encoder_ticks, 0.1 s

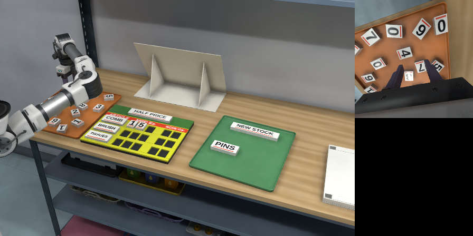R joints 2 101 -85 86 -79 95 -32, 657 379 965, 0 1 -100, 89 46 1, 54. Torso joints 592. Base. Camera 101 -1165 1801, 51 67 -55, 79 -61 -1
2070,3198,1085,3031,1144,3133,1682,54,592,0,0,2048

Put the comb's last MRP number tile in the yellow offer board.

2072,3198,1086,3033,1145,3133,1682,54,592,-2,6,2048
